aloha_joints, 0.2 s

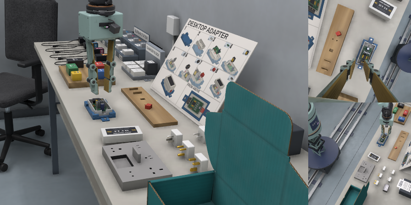R joints -14 54 98 0 29 90, 822 193 76, 0 0 -100, -97 -23 0, 35. Torso joints 228. Camera 493 -1105 525, 35 87 -35, 93 -36 4
[-0.238, 0.936, 1.706, 0.005, 0.498, 1.577, 0.20, 0.228]

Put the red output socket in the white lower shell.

[-0.216, 0.943, 1.653, 0.006, 0.545, 1.223, 0.20, 0.228]
